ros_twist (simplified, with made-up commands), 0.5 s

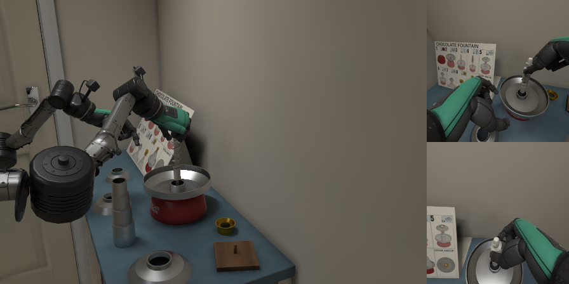R 672 70 241, 20 51 -84, 94 -34 1, 11, tips 15 28 124, 15 63 125, 6 45 63, -10 43 56, -22 42 51. L 551 140 211, 29 -43 -85, -85 -53 -1, 41, tips 15 -8 125, 15 -85 126, 6 -44 74, -10 -40 66, -22 -39 59. Base. Camera 302 -835 567, 45 83 -33, 88 -48 0

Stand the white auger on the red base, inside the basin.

right_twist: {linear: {x: 0.000, y: 0.000, z: -0.023}, angular: {x: 0.00, y: 0.00, z: 0.00}}
right_gripper: {position: 0.000}
right_thumb: {thumb_x: 0.000, thumb_y: 0.000, thumb_z: 0.000}
right_index: {index_x: 0.000, index_y: 0.000, index_z: 0.000}
right_middle: {middle_x: 0.000, middle_y: 0.000, middle_z: 0.000}
right_ring: {ring_x: 0.000, ring_y: 0.000, ring_z: 0.000}
right_little: {little_x: 0.000, little_y: 0.000, little_z: 0.000}
left_twist: {linear: {x: 0.000, y: 0.000, z: 0.000}, angular: {x: 0.00, y: 0.00, z: 0.00}}
left_gripper: {position: 0.041}
left_thumb: {thumb_x: 0.000, thumb_y: 0.000, thumb_z: 0.000}
left_index: {index_x: 0.000, index_y: 0.000, index_z: 0.000}
left_middle: {middle_x: 0.000, middle_y: 0.000, middle_z: 0.000}
left_ring: {ring_x: 0.000, ring_y: 0.000, ring_z: 0.000}
left_little: {little_x: 0.000, little_y: 0.000, little_z: 0.000}
cmd_vel: {linear: {x: 0.000, y: 0.000}, angular: {z: 0.000}}
